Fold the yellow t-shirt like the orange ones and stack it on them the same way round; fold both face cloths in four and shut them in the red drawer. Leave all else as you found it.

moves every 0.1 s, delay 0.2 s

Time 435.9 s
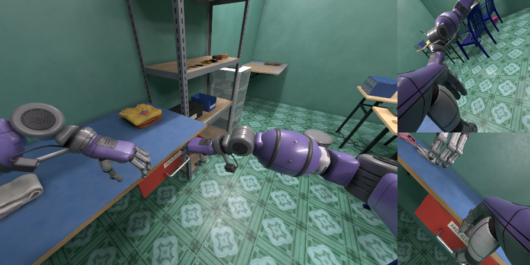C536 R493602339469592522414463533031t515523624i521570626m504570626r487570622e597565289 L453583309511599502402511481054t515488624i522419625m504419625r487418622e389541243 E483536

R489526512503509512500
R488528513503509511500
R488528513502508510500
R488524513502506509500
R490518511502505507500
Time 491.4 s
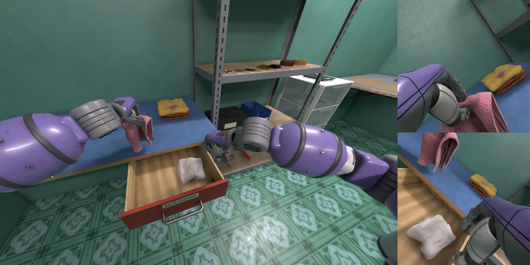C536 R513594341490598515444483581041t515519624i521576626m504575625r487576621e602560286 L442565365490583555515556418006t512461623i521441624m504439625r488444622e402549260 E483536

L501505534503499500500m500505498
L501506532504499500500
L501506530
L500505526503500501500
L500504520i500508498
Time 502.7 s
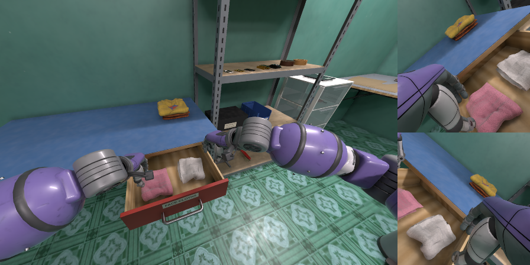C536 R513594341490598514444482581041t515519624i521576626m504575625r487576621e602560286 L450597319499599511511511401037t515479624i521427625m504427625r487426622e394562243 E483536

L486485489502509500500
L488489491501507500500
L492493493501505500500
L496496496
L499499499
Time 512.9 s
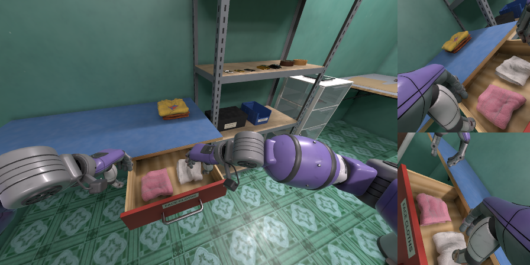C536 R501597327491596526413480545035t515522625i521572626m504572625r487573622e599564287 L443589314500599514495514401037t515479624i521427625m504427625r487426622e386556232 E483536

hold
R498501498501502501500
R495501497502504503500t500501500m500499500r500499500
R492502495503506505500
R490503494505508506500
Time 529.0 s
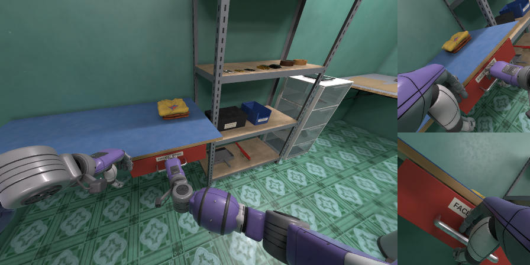C536 R467630354479576561475435572031t515525624i521569625m505573625r488570622e554600278 L443589314500599514495514401038t515480624i521426625m504427625r487426622e386556232 E483536

R503483489t500498500i500501500m500498500r500501500 L498501497501500500500t500501500i500499500m500499500r500499500
R505480486t500492501i500506501m500499500r500503500 L498501496501499500500t500504500i500497500m500497500r500497500
R507479485499499499500i500505501m500498500r500501500e514497502 L497501496501499500500t500501500i500499500m500499500r500499500
R511479485497498497500t500491501i500507501m500504501r500505500e518494505 L497501496t500504500i500496500m500496500r500496500
R516480486496497496500t500497500i500501500m500501500r500501500e522491506 L497501496501500500500t500501500i500499500m500499500r500499500
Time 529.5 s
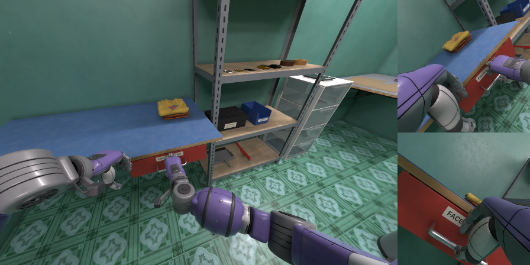C536 R470620348479577560474436572032t515524624i521571625m504572625r488572622e559599278 L442589312500599515496515401044t515483624i521424625m504424625r487423622e386556230 E483536

R522483487495497496500t500494500i500506500m500506500r500506500e526490505 L497502496502499500500t500505500i500495500m500495500r500495500
R526484489495497496500t500499500i500501500m500500499r499500500e530488505 L497502496t500501500i500499500m500499500r500499500
R528485490495496495500t500494500i500506500m500505500r500505500 L497502496t500505500i500495500m500495500r500495500
R528486491495496495500t500499500i500501500m500501500r500501500 L497502496501500500500t500501500i499500500m500499500r501500500
R528488492495496495500t500494500i500506500m500506501r500506500 L497503496502500500500t500506500i500495500m500495500r500495500
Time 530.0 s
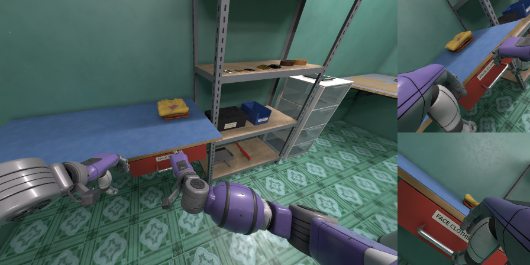C536 R480612342481582554466443575042t515518624i521576625m504576625r487576622e573593280 L441590310500598518497518402051t515486624i521420625m504420626r487419622e384556226 E483536

R528488492495495495500t500499500i500501500m500501500r500501500 L497503495502499500500t500501500i500499500m499500500r500499500
R527488493495494495500t500494500i500505500m500506500r500506500 L496503496502499500500t500506500i500494500m500495500r500494500
R527488493495494495500t500499500i501500500m500501500r500501500 L496503496502500500500t501501500i500499500m500499500r500499500
R527489494495494495500t500494500i500505500m500505500r500506500e531471502 L497503496502500500500t501506500i500495500m500494500r500495500
R528490494494494495500t500499500i500501500m500501500r500501500e531468500 L497504496502499500500t500501500i500499500m500499500r500499500
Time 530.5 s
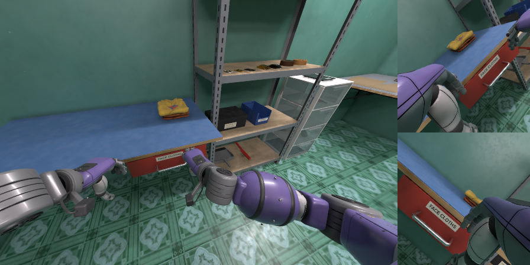C536 R495605337484588544454454576054t515512624i521581625m504582625r487582622e590583281 L439592308500598521498521402062t514492624i521414625m504415626r488414622e383556221 E483536

R527492495494495496500t500494500i500506500m500506500r500506500e528470497 L497504496t500505500i500495500m500495500r500495500
R525493496495495496500t500499500i500501500m500501500r500501500 L496504496501500500500t500501500i500499500m500499500r500499500
R520495497497496497500t500494500i500506500m500505500r500505500 L497504497501500500500t500504500i500496500m500496500r500496500
R514496498498497498500t500494500i500506500m500506500r500505500 L498502499i500498500r500498500
R509498499498499498500 L499501499501500500500
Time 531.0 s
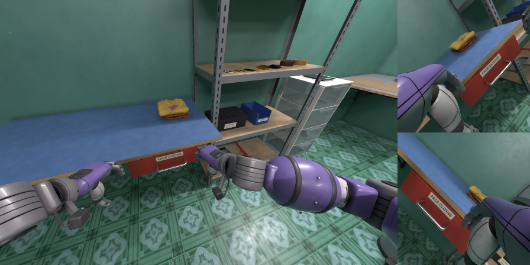C536 R510601334488593534443465574064t515507624i521586626m504587625r487587622e603568280 L437594306500597524499524403071t515496625i521410625m504410626r487410622e383556217 E483536

R503499500499500499500
R500500500
hold
hold
hold
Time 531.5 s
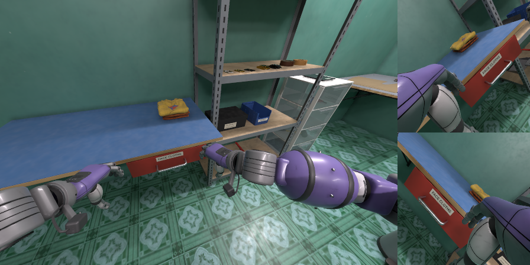C536 R512600333489594533442467574075t515502624i521592626m504592625r487592622e605566279 L437594306500597525499525403075t515498625i521409625m504408626r487408622e382556217 E483536

hold
hold
hold
hold
hold
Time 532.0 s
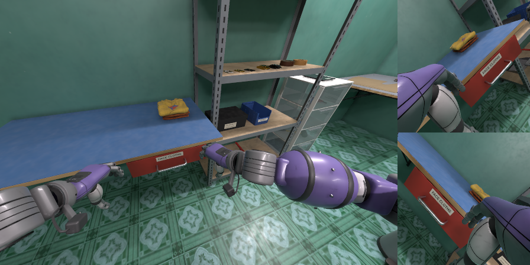C536 R512600333489594533442467574075t515502624i521592626m504592625r487592622e605566279 L437594306500597525499525403075t515498625i521409625m504408626r487408622e382556217 E483536

hold
hold
hold
hold
hold
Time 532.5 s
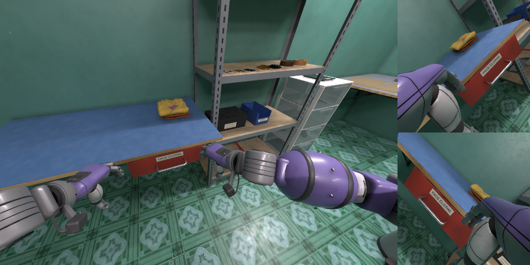C536 R512600333489594533442467574075t515502624i521592626m504592625r487592622e605566279 L437594306500597525499525403075t515498625i521409625m504408626r487408622e382556217 E483536

done
